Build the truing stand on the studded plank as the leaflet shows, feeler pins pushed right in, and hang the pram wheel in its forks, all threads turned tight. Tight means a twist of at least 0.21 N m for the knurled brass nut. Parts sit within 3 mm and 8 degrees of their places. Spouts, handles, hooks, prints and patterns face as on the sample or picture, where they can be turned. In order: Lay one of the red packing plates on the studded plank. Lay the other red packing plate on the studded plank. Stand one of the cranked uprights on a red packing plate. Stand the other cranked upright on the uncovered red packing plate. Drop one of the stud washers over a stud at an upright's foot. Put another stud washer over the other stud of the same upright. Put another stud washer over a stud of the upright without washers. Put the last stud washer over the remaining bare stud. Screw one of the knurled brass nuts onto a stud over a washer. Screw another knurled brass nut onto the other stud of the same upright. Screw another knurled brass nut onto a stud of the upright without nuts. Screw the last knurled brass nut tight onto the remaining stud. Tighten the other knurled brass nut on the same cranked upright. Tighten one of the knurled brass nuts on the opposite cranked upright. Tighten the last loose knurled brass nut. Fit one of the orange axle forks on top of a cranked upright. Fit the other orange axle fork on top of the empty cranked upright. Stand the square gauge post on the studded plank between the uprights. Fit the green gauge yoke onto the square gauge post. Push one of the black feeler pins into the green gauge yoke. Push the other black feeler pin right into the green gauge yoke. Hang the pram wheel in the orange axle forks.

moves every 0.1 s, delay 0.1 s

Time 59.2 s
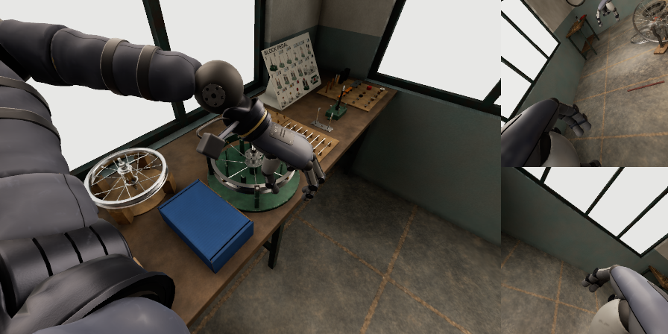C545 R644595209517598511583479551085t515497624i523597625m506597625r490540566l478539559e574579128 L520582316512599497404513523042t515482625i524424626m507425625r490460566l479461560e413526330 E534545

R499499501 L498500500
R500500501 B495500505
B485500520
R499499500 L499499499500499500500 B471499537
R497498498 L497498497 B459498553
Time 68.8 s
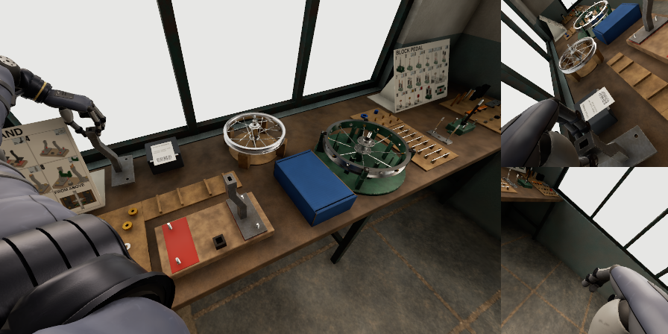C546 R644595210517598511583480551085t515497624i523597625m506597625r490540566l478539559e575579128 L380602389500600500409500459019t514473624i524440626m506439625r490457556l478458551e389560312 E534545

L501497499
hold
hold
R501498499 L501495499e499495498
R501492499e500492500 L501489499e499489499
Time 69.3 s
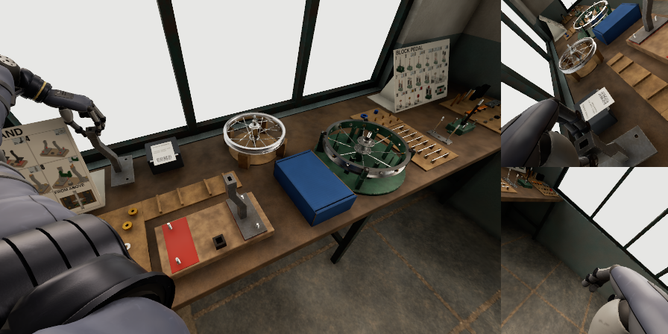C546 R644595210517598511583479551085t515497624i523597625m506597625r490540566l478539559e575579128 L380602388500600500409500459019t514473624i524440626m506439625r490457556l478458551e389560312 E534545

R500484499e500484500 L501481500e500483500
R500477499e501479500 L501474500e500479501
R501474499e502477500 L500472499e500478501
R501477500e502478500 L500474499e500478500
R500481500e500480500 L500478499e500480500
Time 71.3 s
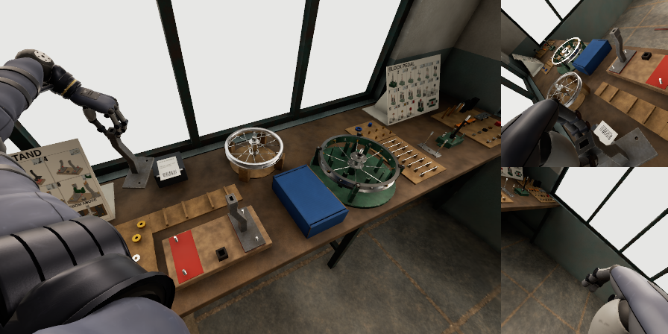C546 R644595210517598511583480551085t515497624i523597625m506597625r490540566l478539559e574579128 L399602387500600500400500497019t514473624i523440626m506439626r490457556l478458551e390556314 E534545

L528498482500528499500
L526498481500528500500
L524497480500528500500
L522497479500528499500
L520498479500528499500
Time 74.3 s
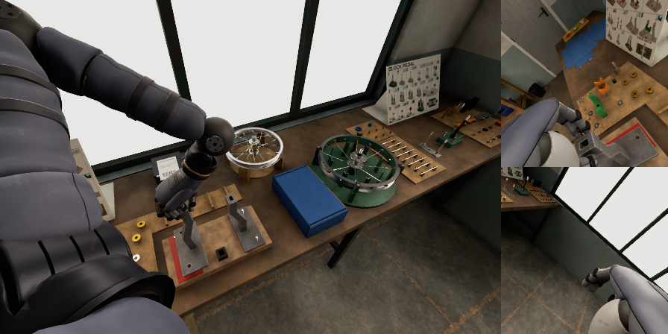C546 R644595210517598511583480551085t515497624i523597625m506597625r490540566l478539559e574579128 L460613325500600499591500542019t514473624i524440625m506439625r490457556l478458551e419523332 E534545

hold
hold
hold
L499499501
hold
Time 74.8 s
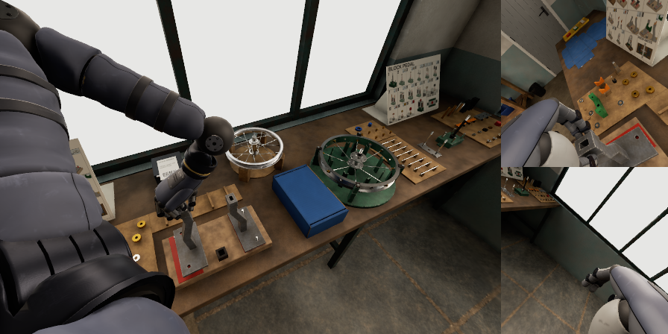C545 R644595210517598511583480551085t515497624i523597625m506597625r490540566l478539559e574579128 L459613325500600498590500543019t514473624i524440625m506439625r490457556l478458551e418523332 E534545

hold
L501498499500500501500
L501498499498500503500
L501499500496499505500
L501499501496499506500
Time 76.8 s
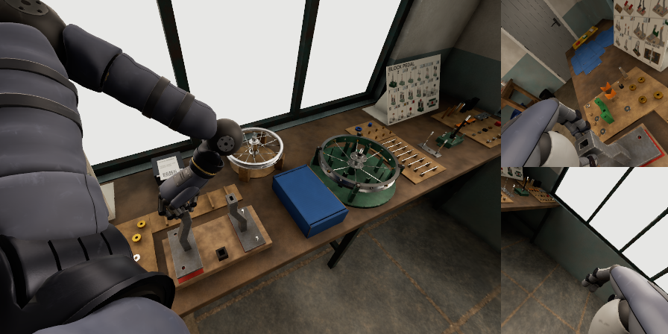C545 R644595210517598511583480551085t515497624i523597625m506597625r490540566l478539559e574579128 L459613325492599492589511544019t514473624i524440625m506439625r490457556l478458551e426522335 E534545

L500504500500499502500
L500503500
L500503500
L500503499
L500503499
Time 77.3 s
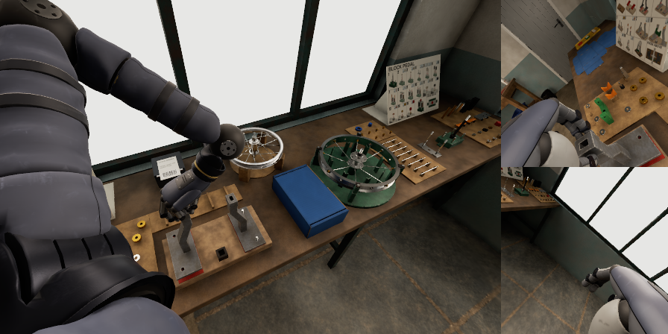C545 R644595210517598511583480551085t515497624i523597625m506597625r490540566l478539559e574579128 L459616325489599492588513545019t514473624i524440625m506439625r490457556l478458551e428523337 E534545

L500503499
L501504500
L501504500
L500504500
L500504499
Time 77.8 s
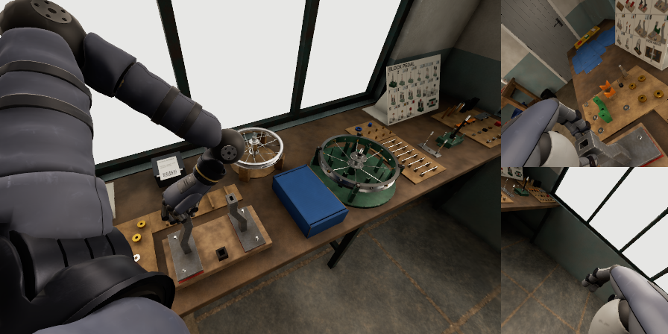C545 R644595210517598511583480551085t515497624i523597625m506597625r490540566l478539559e574579128 L459619325489599492588513545019t514473624i524440625m506439625r490457556l478458551e430524338 E534545

L500504499
L500504500
L500504500
L500503500
hold
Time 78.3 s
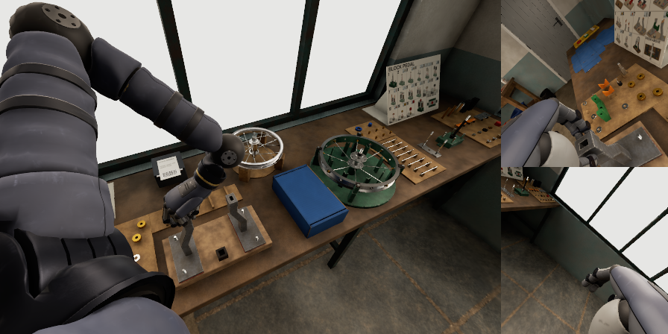C545 R644595210517598511583480551085t515497624i523597625m506597625r490540566l478539559e574579128 L459622325489599492588513545019t514473624i524440625m506439625r490457556l478458551e431526339 E534545

hold
hold
L500499500t504478493m500509496
hold
L500499500
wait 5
L500500500t504480494i498512496
Lt502491498i499506498m500504498
Lt500501500i500499500m500499500
Lt500502500i500498500m500498500
Lt500503500i500497500m500497500
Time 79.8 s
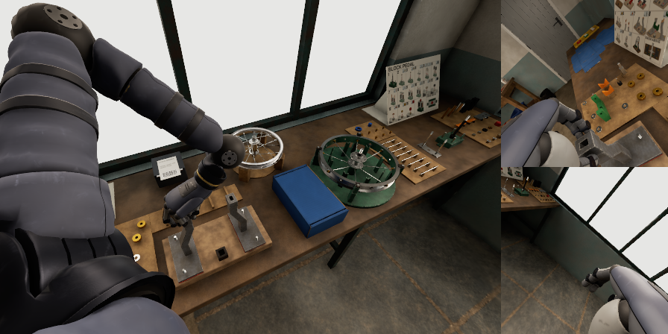C545 R644595210517598511583480551085t515497624i523597625m506597625r490540566l478539559e574579128 L459622325489599492588513545021t515474624i524439626m507438626r490457556l478458551e431526339 E534545

Lt500503500i500497500m500496500
Lt500508500i500489500m500489500r500502502l500501501
Li499488500m499489500r500502506l501502505
Lt500503500r500501505l500501504
Lr500500503l501502504
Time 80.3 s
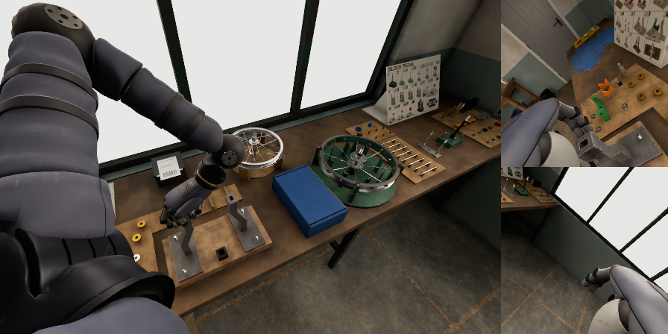C545 R644595210517598511583480551085t515497624i523597625m506597625r490540566l478539559e574579128 L459622325489599492588513545039t514482624i524428626m507427626r490459558l478459552e431526339 E534545

Lr500500502l501502503
Lr500500502l501501503
Lr500500502
L500496500r500500502
L500491500r500500502l500500502
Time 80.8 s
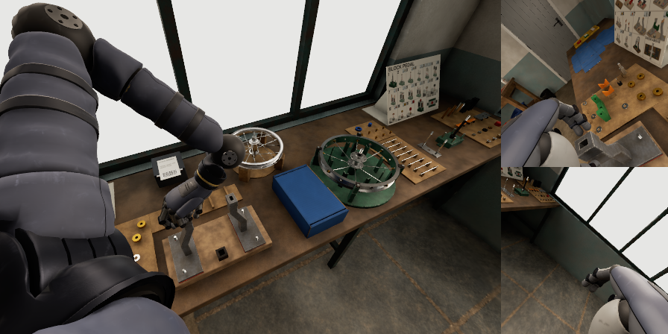C545 R644595210517598511583480551085t515497624i523597625m506597625r490540566l478539559e574579128 L459622325489599492588513545042t514482624i523425626m506424626r490459563l479461558e431526339 E534545

L500482500r500500502
L500474499
L500478499
hold
hold
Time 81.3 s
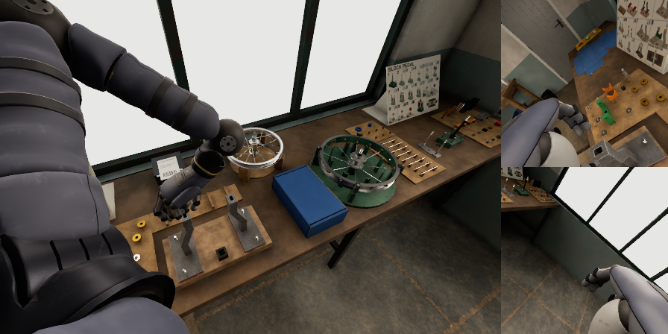C545 R644595210517598511583479551085t515497624i523597625m506597625r490540566l478539559e574579128 L459612325489599492588513545043t514482624i523425626m506424626r490459565l479461560e427522336 E534545

L500500501
hold
L499493500
L499483499
L500477499
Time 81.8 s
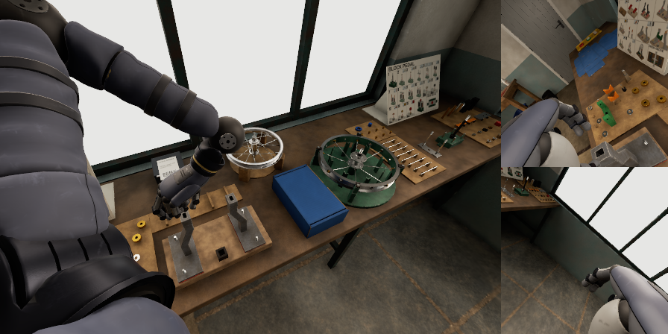C545 R644595210517598511583480551085t515497624i523597625m506597625r490540566l478539559e574579128 L459610325489599492588513545043t514482624i523425626m506424626r490459565l479461560e426521335 E534545

L500477500
L500484501
hold
hold
hold
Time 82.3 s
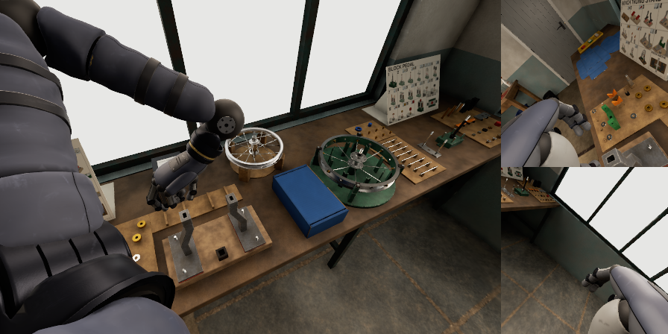C545 R644595210517598511583480551085t515497624i523597625m506597625r490540566l478539559e574579128 L459602325489599492588513545043t514482624i523425626m506424626r490459565l479461560e423518332 E534545

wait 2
B500500501
B500500505
B500500513
B499500523
B499500531
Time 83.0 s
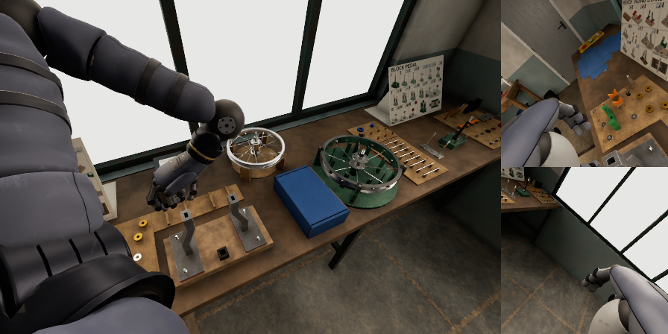C545 R644595210517598511583480551085t515497624i523597625m506597625r490540566l478539559e574579128 L459602325489599492588513545043t514482624i523425626m506424626r490459565l479461560e423518332 E534545

B499500539
R500500501 L499499499 B499500546
L499500500500499500500 B498500553
R500500501 L499500500 B498500559
B498500565
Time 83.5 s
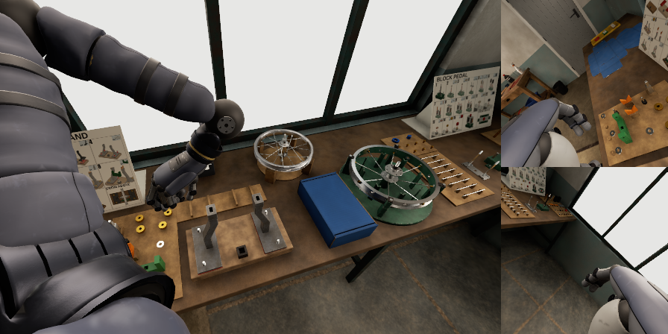C545 R644595210517598511583480551085t515497624i523597625m506597625r490540566l478539559e574579128 L459602325489599492588514546043t514482624i523425626m506424626r490459565l479461560e422518332 E534545

B498500570
B498500574
B498500578
B498500581
B498500583
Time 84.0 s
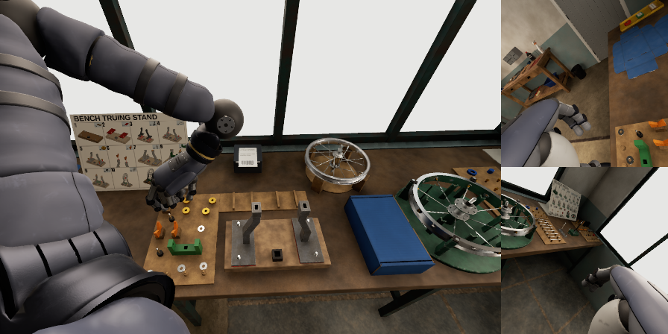C545 R644595210517598511583480551085t515497624i523597625m506597625r490540566l478539559e575579128 L459602325489599492588513546043t514482624i523425626m506424626r490459565l479461560e422518332 E534545

R500499501 B498500584
B498500585
R500500500 B497500585
B497500583
B498500580
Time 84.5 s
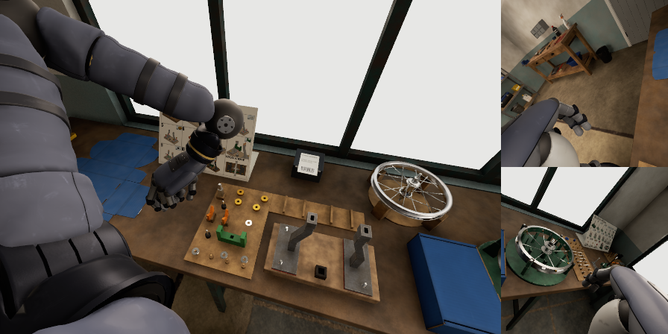C545 R645595211517598511583480551085t515497624i523597625m506597625r490540566l478539559e575579128 L459602325489599492588513546043t514482624i523425626m506424626r490459565l479461560e422518332 E534545

B498500577
R500500500 L500500500 B498500574
B498500569
B498500563
R500500499 B498500556
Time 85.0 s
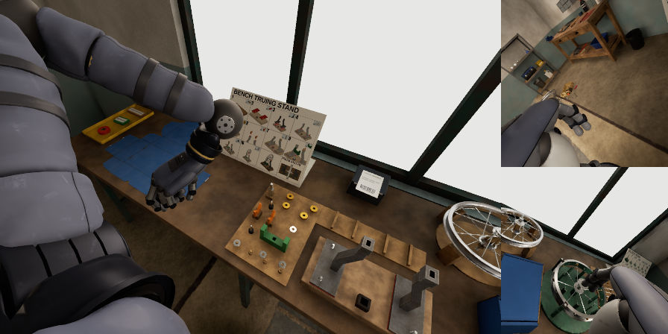C545 R644595211517598511583480551085t515497624i523597625m506597625r490540566l478539559e575579128 L459602325489599492588513546042t514482624i523425626m506424626r490459565l479461560e422518332 E534545

B499500550
L501500500 B499500543
B499500535
R500500499 L501500500 B499500527
B499500519
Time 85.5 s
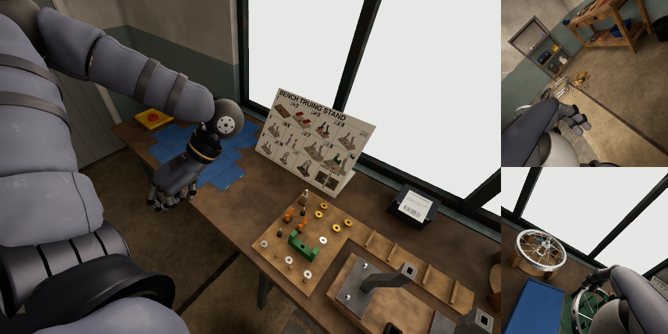C545 R644595210517598511583480551085t515497624i523597625m506597625r490540566l478539559e575579128 L459602325489599492588513546042t514482624i523425626m506424626r490459565l479461560e422518332 E534545

B500500511
R500500499 L501500500
hold
hold
hold
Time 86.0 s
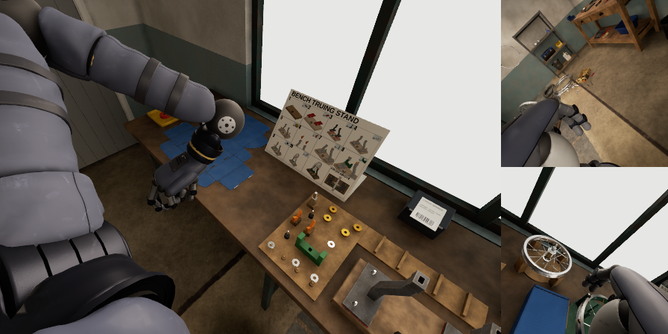C545 R644595210517598511583480551085t515497624i523597625m506597625r490540566l478539559e574579128 L459603325489599492588513546042t514482624i523425626m506424626r490459565l479461560e423518332 E534545

hold
Li500499500m500501499
Lt501506501i499492501m499508497
Lt500517502i496481501m499525479
Lt501523500i495476499m500528464
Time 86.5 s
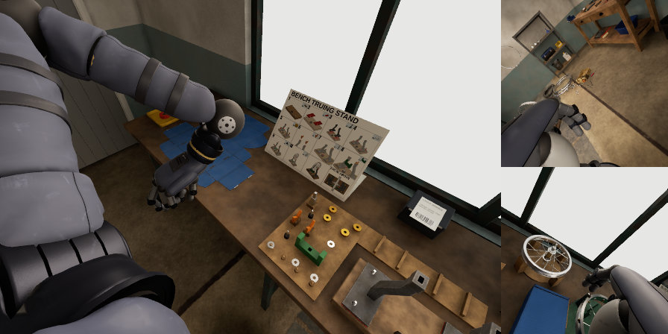C545 R644595210517598511583480551085t515497624i523597625m506597625r490540566l478539559e574579128 L459603325489599492588513546044t515483624i523422626m506427624r490459565l479461560e423518332 E534545

Lt500523498i494480497m501520459
Lt500515497i495489497m501507475
Lm500501487
Lm500501494
Lm500500496
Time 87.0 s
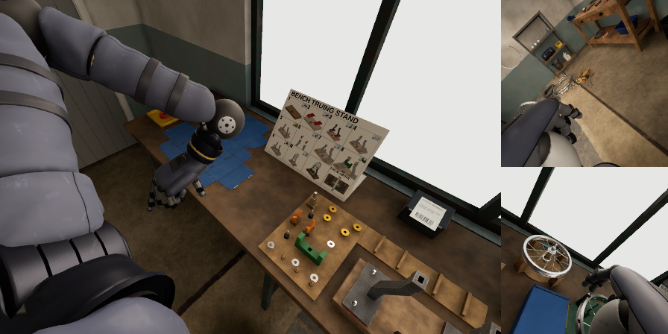C545 R644595210517598511583480551085t515497624i523597625m506597625r490540566l478539559e574579128 L459603325489599492588513546071t515511623i515395624m506456578r490459565l479461560e423518332 E534545

hold
hold
hold
L498501502501497499500
L496502505504494499500
L494503508506490498500
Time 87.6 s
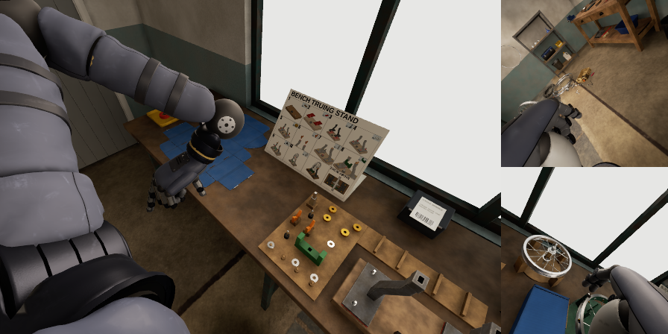C545 R644595210517598511583480551085t515497624i523597625m506597625r490540566l478539559e574579128 L459603325490599492587513547072t515512623i515395624m506456574r490459565l479461560e422518332 E534545

L491505511507486498500
L489507513508483497500
L487509514510480496500
L486512515511476496500e469517485
L485516515510473496500
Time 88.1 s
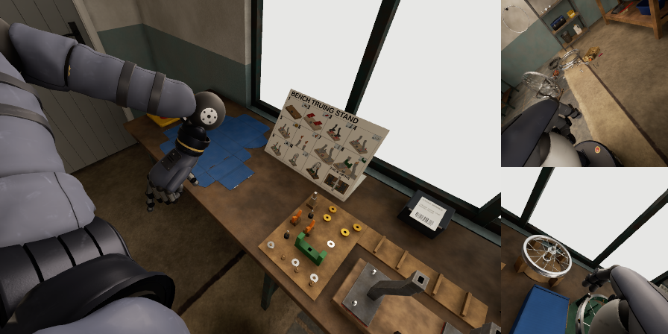C545 R644595210517598511583480551085t515497624i523597625m506597625r490540566l478539559e574579128 L454606332495600504571501570072t515512623i515395624m506456574r490459565l479461560e410524327 E534545

L486520514509471495500
L489526512508470495500
L493531509507469495500
L499535507505469495500
L507539504502469495500e485553487
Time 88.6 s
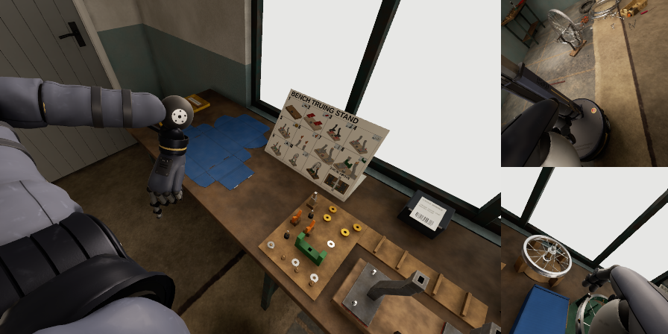C545 R644595210517598511583480551085t515497624i523597625m506597625r490540566l478539559e574579128 L448618339498598518525483595072t515512623i515395624m506456574r490459565l479461560e395542319 E534545

Re500502500 L516542501500470495500e493560490
L527543499498472495500e501562493
L538542497497475495500e511559498
L547541494496478495500e519557501
L556537491495480496500e527554504
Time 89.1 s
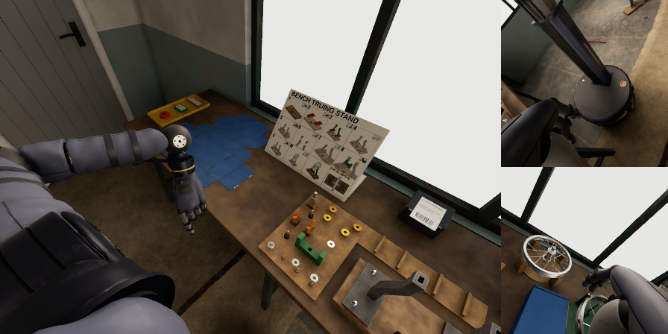C545 R644595210517598511583479551085t515497624i523597625m506597625r490540566l478539559e575579128 L459640339497599515471485594072t515512623i515395624m506456574r490459565l479461560e394573315 E534545

L563531489494483497500e534549507
L567525486494486497500e540544509
L569519485495489497500e543537510
L569513483496492498500e545531511
L567507482497494499500e546524512
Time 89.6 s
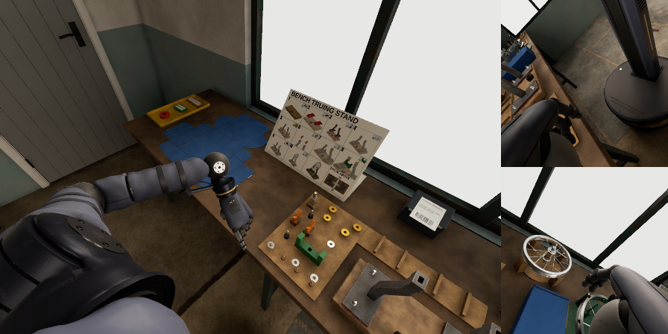C545 R644595210517598511583479551085t515497624i523597625m506597625r490540566l478539559e574579128 L492656333499600504444496583072t515512623i515395624m506456574r490459565l479461560e413598319 E534545

L562502481497495499500e545518511
L556499482e542513509
L549498483499498499500e538509508
L542496485e533506507
L533496487500499500500e527503505
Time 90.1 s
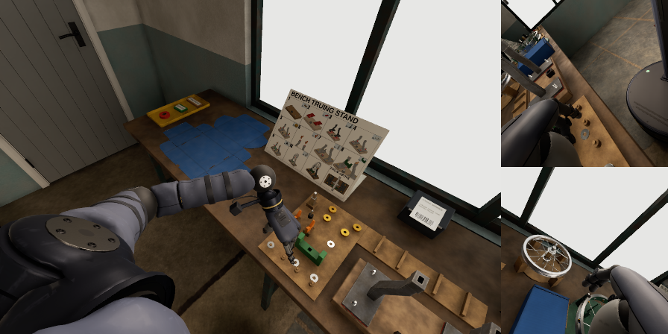C545 R644595210517598511583480551085t515497624i523597625m506597625r490540566l478539559e574579128 L524658323500600500438500579072t515512623i515395624m506456574r490459565l479461560e436608324 E534545

L525496489e521501504
L517497492e514500502
L509498496e507500501
hold
L500500500
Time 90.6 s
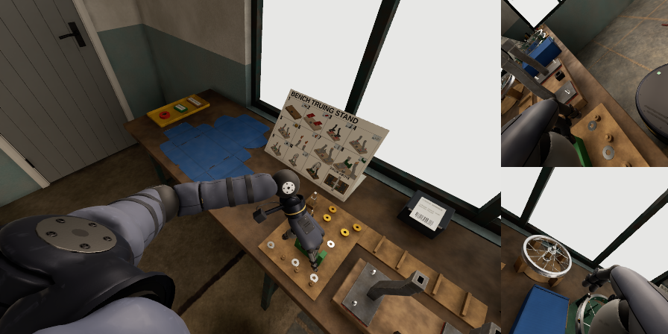C545 R644596210517598511583480551085t515497624i523597625m506597625r490540566l478539559e574579128 L536656318500600500437500578072t515512623i515395624m506456574r490459565l479461560e447608326 E534545

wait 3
L500500500500499500500
hold
L499501501
hold
hold
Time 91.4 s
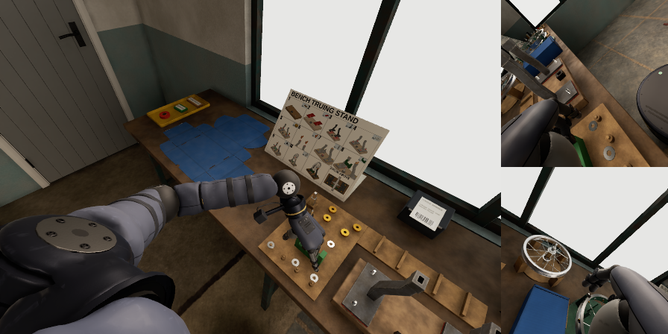C545 R644595210517598511583480551085t515497624i523597625m506597625r490540566l478539559e574579128 L537656318500600500437500577072t515512623i515395624m506456574r490459565l479461560e447609326 E534545

hold
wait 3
L500513500t500490502i500510502
L500526500501501500500t500484501i500517499
L500532500t500485499i500515497
L501529500t500489494i500512489
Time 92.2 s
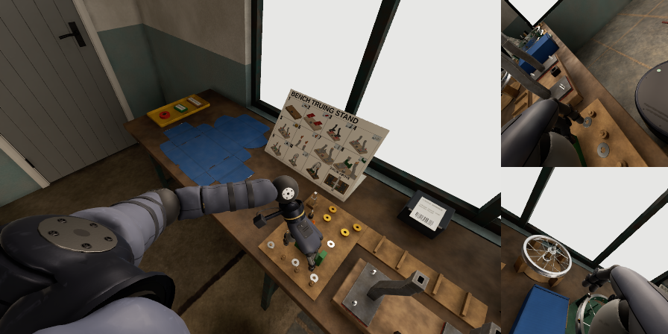C545 R644595210517598511583480551085t515497624i523597625m506597625r490540566l478539559e574579128 L536663318500600500437499578052t515500625i515409625m506456574r490459565l479461560e447610325 E534545

L500519499t501489487i501512484
Lt501490484i501510487
Lt501490488i501509493
Lt500495494i500502498
Lt500497498i500503500
